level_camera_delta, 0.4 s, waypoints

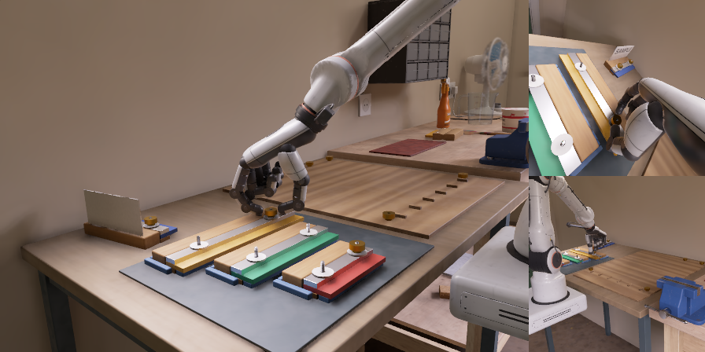R 1 283 829, 0 100 -1, -97 1 23, 14, tips 23 41 154, 28 90 157, 9 63 98, -14 59 88, -30 57 79. Camera 317, -1 24 97, 100 4 0

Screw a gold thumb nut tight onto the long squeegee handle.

R500500500500500500487t487510499i513490499m500500499r500500499l500500500
